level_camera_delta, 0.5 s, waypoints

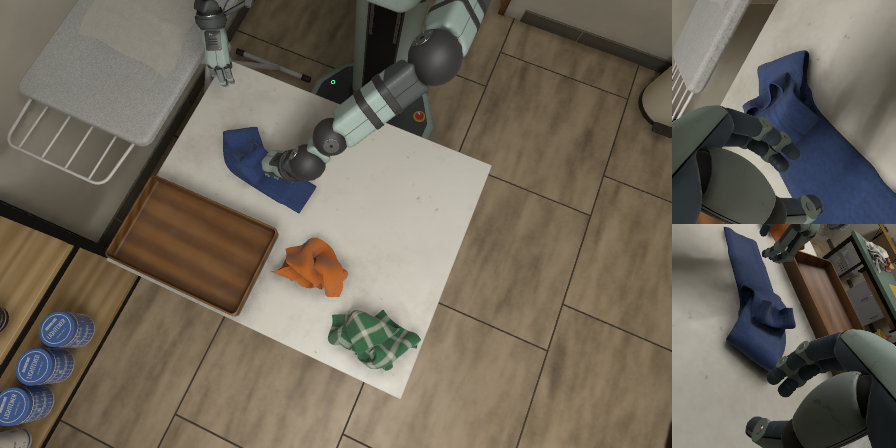R -259 953 634, 0 100 1, 4 1 -100, 28, tips 13 19 104, 20 59 105, 5 60 105, -8 33 55. L -127 1001 397, 4 100 -8, 84 -8 -54, 30, tips 13 -18 104, 20 -61 105, 5 -61 105, -9 -34 56. Base. Camera 1065, -1 96 27, 100 1 0

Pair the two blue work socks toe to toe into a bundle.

R500500500t500500500i500500500m500500500r500500500 L527507478510497503501t500500500i500500500m500500500r500500500 B500500500
